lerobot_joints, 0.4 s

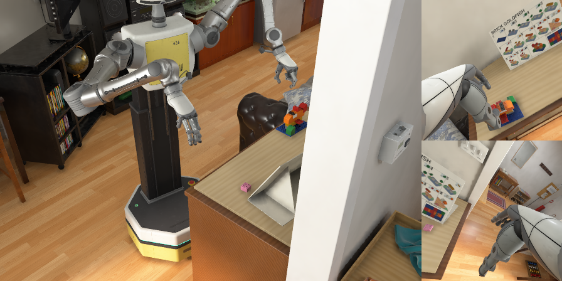R joints 71 59 -40 99 -118 90 -133, 660 -200 357, 0 0 -100, 100 0 0, 104, tips 9 -10 133, 25 112 135, 7 113 135, -11 113 131. L joints 1 138 -43 140 10 -19 126, 431 453 263, 1 -4 -100, -97 -24 0, 35, tips 14 -16 125, 16 -86 127, 7 -47 80, -11 -43 71. Torso joints 806. Base. Camera 1773 -791 1187, -70 43 -57, 53 85 -2
{"right_j1.pos": 70.9, "right_j2.pos": 58.7, "right_j3.pos": -40.5, "right_j4.pos": 98.7, "right_j5.pos": -117.5, "right_j6.pos": 90.1, "right_j7.pos": -132.7, "right_grip.pos": 100, "right_thumb_x.pos": 8.8, "right_thumb_y.pos": -10.0, "right_thumb_z.pos": 133.1, "right_index_x.pos": 24.9, "right_index_y.pos": 112.2, "right_index_z.pos": 134.9, "right_middle_x.pos": 6.5, "right_middle_y.pos": 112.7, "right_middle_z.pos": 135.3, "right_ring_x.pos": -11.4, "right_ring_y.pos": 113.1, "right_ring_z.pos": 131.3, "left_j1.pos": 0.8, "left_j2.pos": 137.8, "left_j3.pos": -43.5, "left_j4.pos": 139.8, "left_j5.pos": 9.7, "left_j6.pos": -18.5, "left_j7.pos": 126.1, "left_grip.pos": 33, "left_thumb_x.pos": 13.7, "left_thumb_y.pos": -15.7, "left_thumb_z.pos": 125.1, "left_index_x.pos": 15.8, "left_index_y.pos": -85.7, "left_index_z.pos": 126.7, "left_middle_x.pos": 6.9, "left_middle_y.pos": -47.2, "left_middle_z.pos": 79.8, "left_ring_x.pos": -10.7, "left_ring_y.pos": -43.5, "left_ring_z.pos": 71.1, "t1.pos": 805.9, "forward.pos": 0.0, "left.pos": 0.0, "turn_left.pos": 0.0}

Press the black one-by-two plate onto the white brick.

{"done": true}
